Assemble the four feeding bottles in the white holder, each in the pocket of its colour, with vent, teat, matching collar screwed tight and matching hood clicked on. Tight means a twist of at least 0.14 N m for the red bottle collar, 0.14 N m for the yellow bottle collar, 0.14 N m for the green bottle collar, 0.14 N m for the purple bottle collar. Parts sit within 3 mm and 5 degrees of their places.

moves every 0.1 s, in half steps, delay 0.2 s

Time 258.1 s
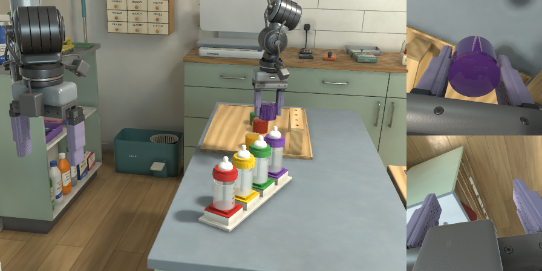C521 R437584444500600500405500531094e406561523 L551609593500600500400500490054e558498652

L505480413
L503488427
L501496447
L501500474
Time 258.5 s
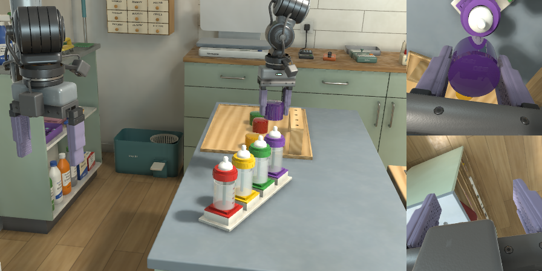C521 R437584444500600500405500531094e406561523 L552603573500600500401500490054e561499635

L501500492
hold
hold
L500520500
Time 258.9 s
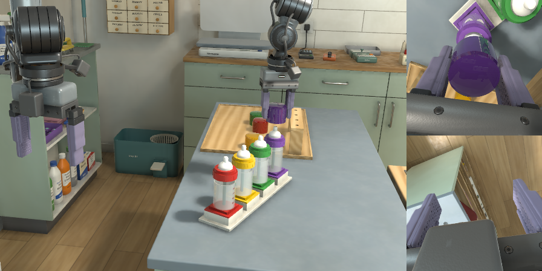C521 R437584444500600500405500531094e406561523 L552603568500600500401500490054e561500632

L500540500e496512488
L500544498
L502538498
L500534500
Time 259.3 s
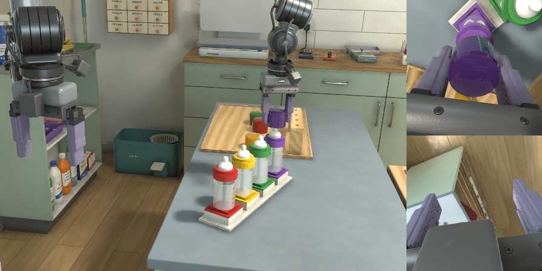C521 R437584444500600500405500531094e406561523 L552609568500600500400500490054e560502630

L498528500
L500522500
L500518500
L500520502
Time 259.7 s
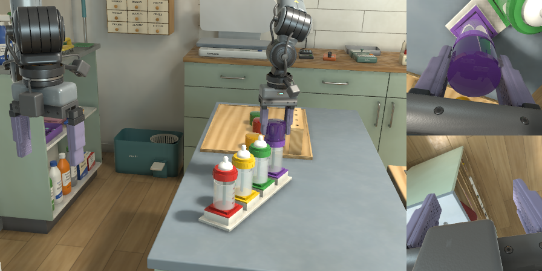C521 R437584444500600500405500531094e406561523 L552616567500600500400500490056e559505628

L498524502
hold
L498522502
L498512502
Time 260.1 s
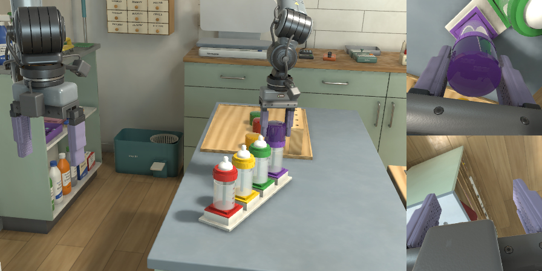C521 R438584444500600500405500531094e406561523 L553616567499600500401499490056e559505628

L498500502
L500492502
L500486500
L500488500
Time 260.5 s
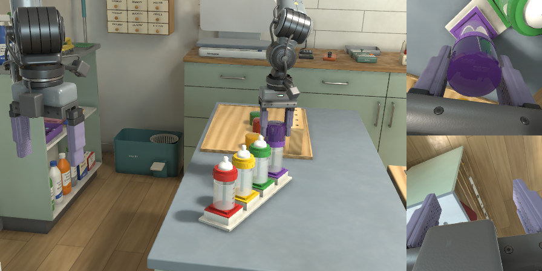C521 R437584444500600500405500531094e406561523 L552616567500600500400500490056e559505629

hold
L500498500
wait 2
L500504500
L500508500
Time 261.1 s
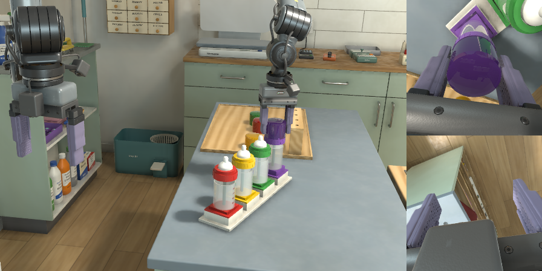C521 R437584444500600500405500531094e406561523 L552614567500600500401500490056e559504629

L500508500
L500504500500500500514
L500502500
hold
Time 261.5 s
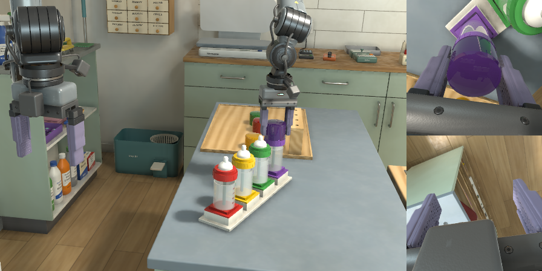C521 R437584444500600500405500531094e406561523 L552616567500600500401500490056e559505629

hold
hold
hold
L500476502
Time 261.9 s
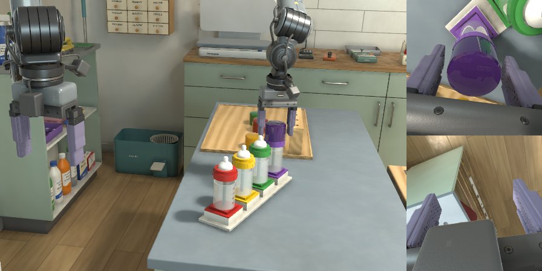C521 R437584444500600500405500531094e406561523 L552616567500600500401500490070e559505629

L501452504
L503438520
L501438542500498500503
L501466570500494500500
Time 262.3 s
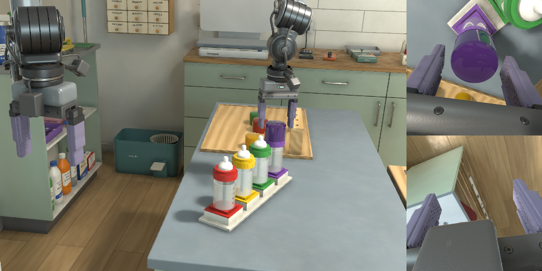C521 R437584444500600500405500531094e406561523 L553607569500600500401500490070e560501633

L500500591500492500500
L499520599500492500500
L501528601500492500500
L501528599500492500500
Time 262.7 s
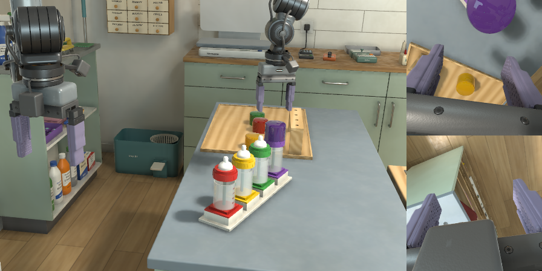C521 R437584444500600500405500531094e406561523 L553604588500600499401500485073e559497651

L501528599500492500500
L501528599500492502500
L501528599500492502500
L502528596500492500500
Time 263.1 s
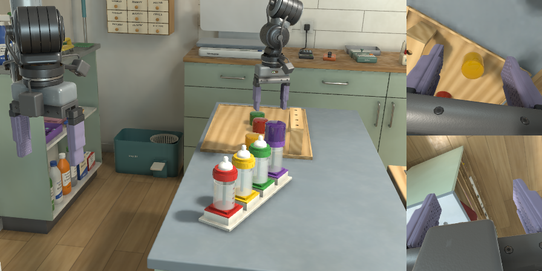C521 R437584444500600500405500531094e406561523 L553610610500600500402500479073e552495669

L500528597500492500500
L501528599500490500500
L503528598500490498500
L501528599500492500500
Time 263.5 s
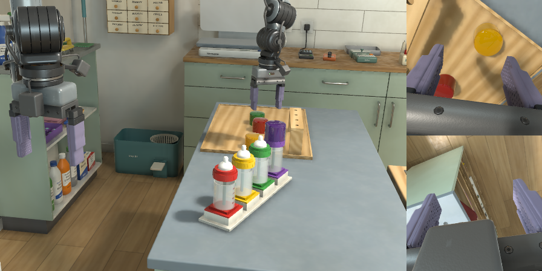C521 R437584444500600500405500531094e406561523 L553617632500600500404500472073e544491681

L501528599500492500500
L502526596500492500500
L500526597500492500500
L500528597500492500500
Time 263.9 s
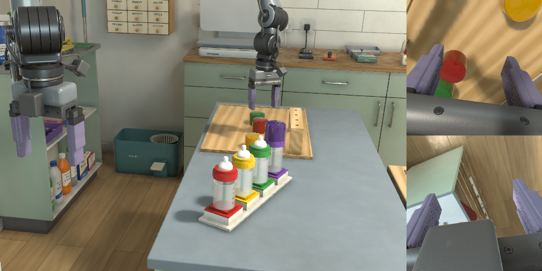C521 R437584444500600500405500531094e406561523 L553623654500600500406500466073e539488688

L501528599500492500500
L500526597500492498500
L502524591500492498500
L501520572500494500500
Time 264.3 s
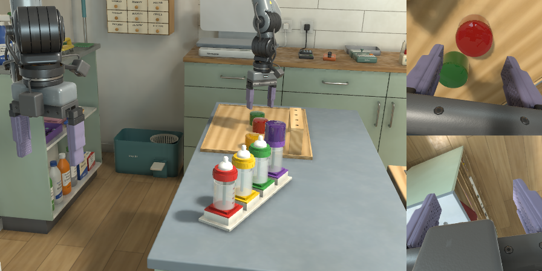C521 R437584444500600500405500531094e406561523 L554629676500600500408500460073e536487691

L500516550500496500500
L499508526
L499502508
hold
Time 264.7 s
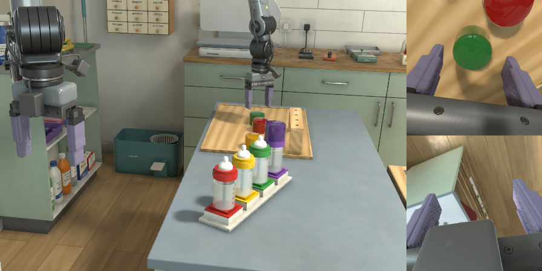C521 R437584444500600500405500531094e406561523 L554633688500600500410500457073e536489691

hold
L500516500
L500534500
L498548498
L500552498
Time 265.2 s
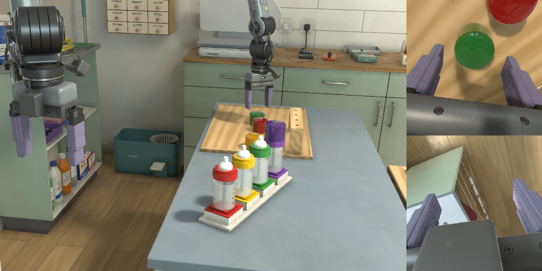C521 R437584444500600500405500531094e406561523 L554635688500600500410500457073e537492689

L500544500
L500534502
L500518502500498500500
hold
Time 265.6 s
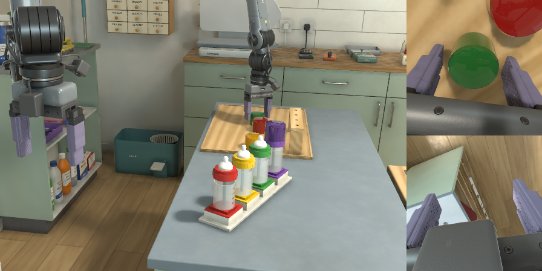C521 R437584444500600500405500531094e406561523 L554645688500600500410500457073e539502684

hold
L502500500500500500472
hold
hold
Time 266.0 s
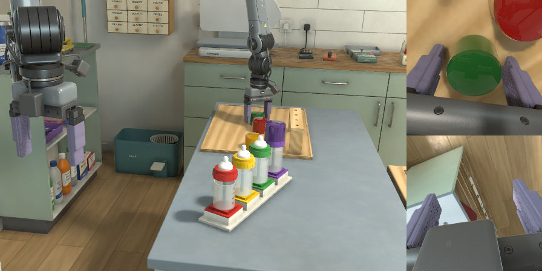C521 R437584444500600500405500531094e406561523 L554647688500600500410500456073e539503683

hold
hold
hold
hold
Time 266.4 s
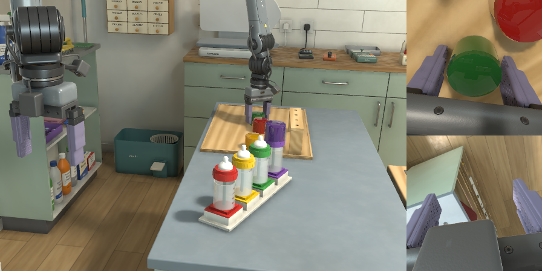C521 R437584444500600500405500531094e406561523 L554647688500600500410500456057e539503683

hold
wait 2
L500476500
L500450498
L499428494
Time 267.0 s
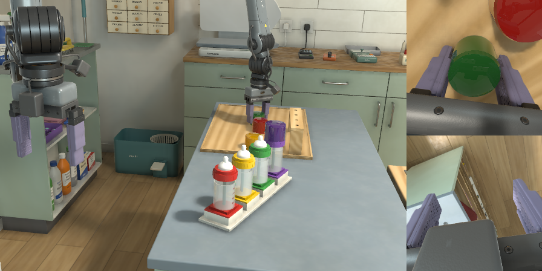C521 R437584444500600500405500531094e406561523 L554646688500600500410499456054e539501684

L497420480
L495436446
L493458416
L491470400
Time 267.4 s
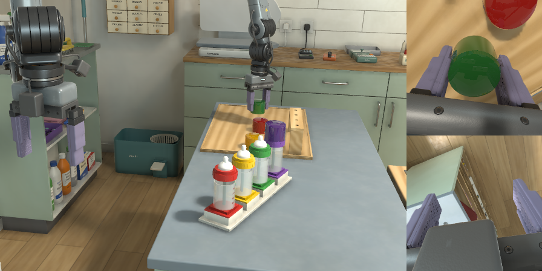C521 R437584444500600500405500531094e406561523 L553630685500600500410500456054e535487692

L491472400
L491472402
L491472402
L489472403
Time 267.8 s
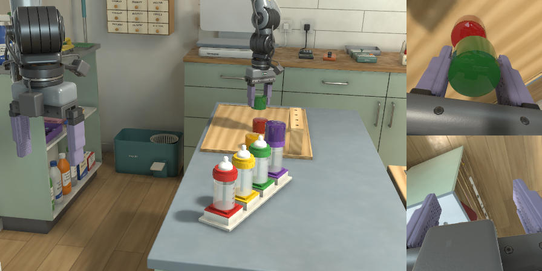C521 R437584444500600500405500531094e406561523 L551623663500600500410500456054e536485691

L491472402
L491472402e528516468
L491472402e532516464
L491472402e535520455
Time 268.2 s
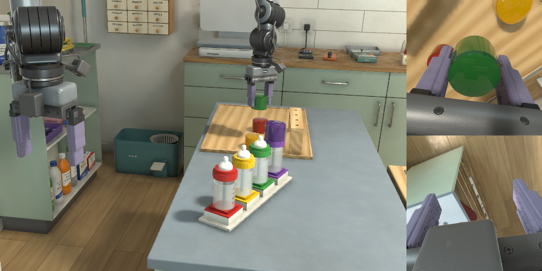C521 R437584444500600500405500531094e406561523 L549617641500600499410500456054e541488686

L490472405
L492470404
L489472403
L491472402
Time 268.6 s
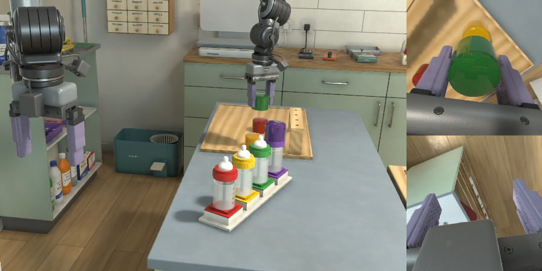C521 R437584444500600500405500531094e406561523 L547610620500600499410500456054e548493676

L491472402
L491472402
L489472403
L491476400
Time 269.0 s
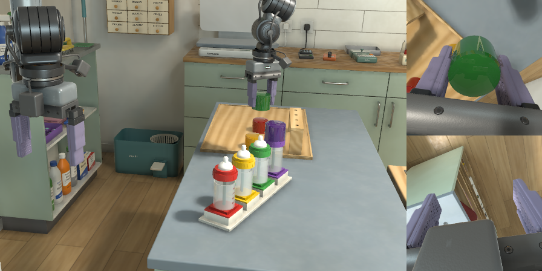C521 R437584444500600500405500531094e406561523 L545604598500600500410500456054e556498659

L491484400
L491492400e513510399
L491498400
L491508402
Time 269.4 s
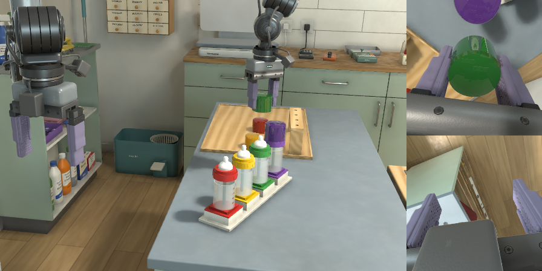C521 R437584444500600500405500531094e406561523 L543599575500600500410499456054e560501638

L490518409
L493518426
L495514448
L497508474
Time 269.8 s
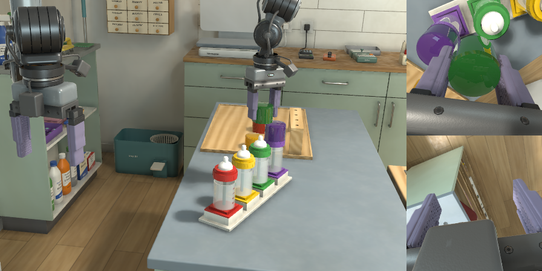C521 R437584444500600500405500531094e406561523 L541602554499600500410499456054e558505618

hold
hold
hold
L500520500
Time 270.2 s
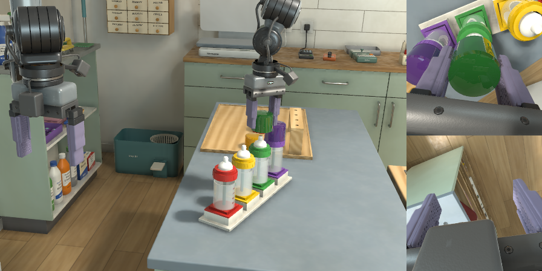C521 R437584444500600500405500531094e406561523 L541603549500600500410500456054e558506615

L500540500
L498544500
L500538500500500498500
L502532498
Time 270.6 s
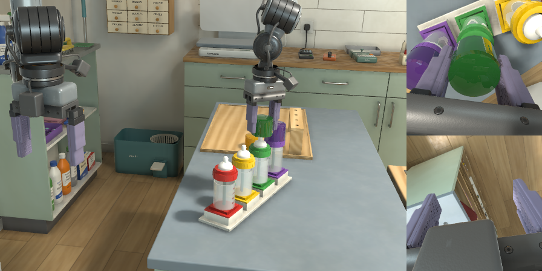C521 R437584444500600500405500531094e406561523 L541609549499600500410499456054e556509614

L500528500
L500522500
L500524502
L500528502
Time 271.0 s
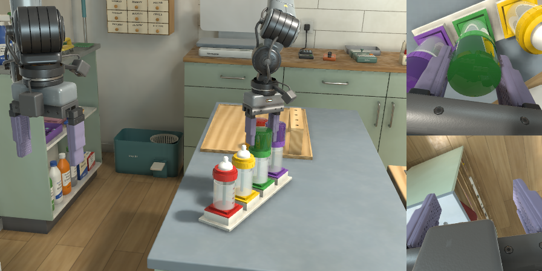C521 R437584444500600500405500531094e406560523 L541615549499600500410499456056e555511613

L499528504
hold
hold
L497506506
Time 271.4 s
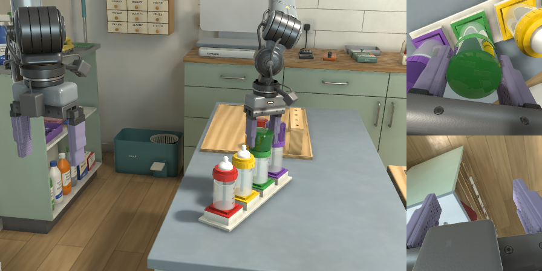C521 R437584444500600500405500531094e406561523 L541617549499600499410499456057e554512613

L497494506
L499486504
L500482502
L500488502
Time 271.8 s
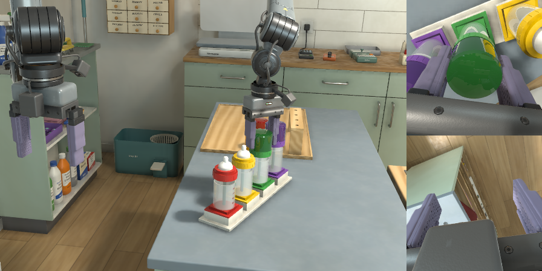C521 R437584444500600500405500531094e406561523 L541616549501600499410500456057e555512613

hold
L500498502
hold
hold
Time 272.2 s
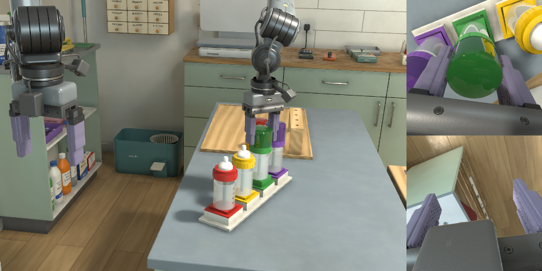C521 R437584444500600500405500531094e406561523 L541614549500600499410500456057e555511613

L500504502
L500508502
L500508502
L498506502502500502513
hold
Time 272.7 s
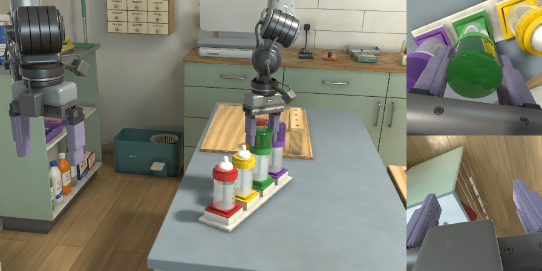C521 R437584444500600500405500531094e406561523 L541615549500600499410500456057e555512613

hold
hold
hold
hold
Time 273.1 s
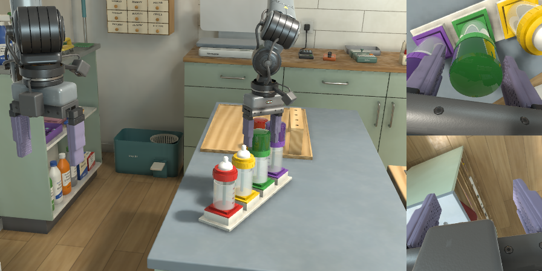C521 R437584444500600500405500531094e406561523 L541616549500600500410500456070e555512613

hold
hold
L502478500
L500452502
L502432514
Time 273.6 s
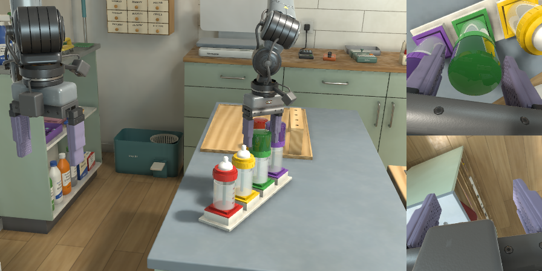C521 R437584444500600500405500531094e406561523 L541615549499600500410500456070e555511613

L502430534500500500504
L506452562
L505482588
L505500600e508480590
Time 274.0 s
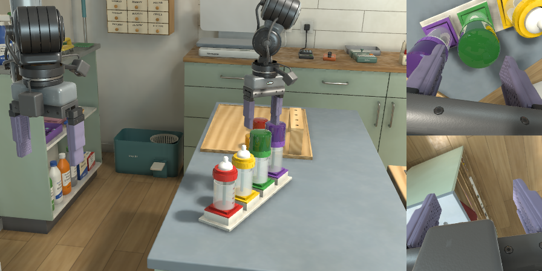C521 R437584444500600500405500531094e406561523 L541601554500600499410500456070e559504623

L505508602e500484591
L506520596e491492590
L504536592
L503548588
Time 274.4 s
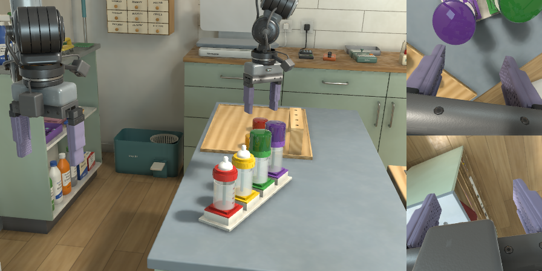C521 R437584444500600500405500531094e406561523 L543601576500600500410500456070e559501643

L505554586
L505554584
L505554584
L505554584
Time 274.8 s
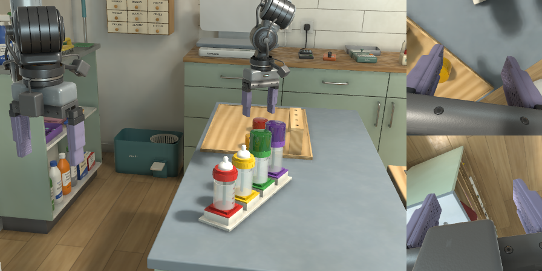C521 R437584444500600500405500531094e406561523 L543612596500600500410499456074e554502659

L505554582
L505554582
L504550578
L504540562
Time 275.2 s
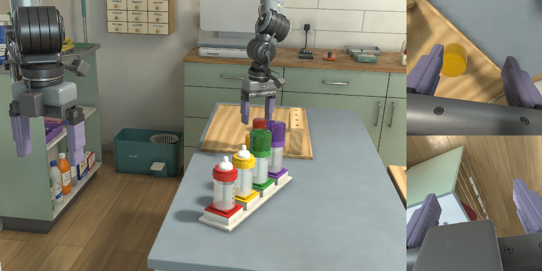C521 R437584444500600500405500531094e406561523 L544624615500600500410500456074e549502669

L504528544
L501514524
hold
hold
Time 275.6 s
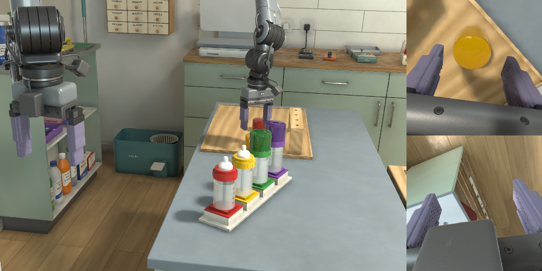C521 R437584444500600500405500531094e406561523 L545632627500600500410500456074e547502673

hold
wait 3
L500500498
hold
hold
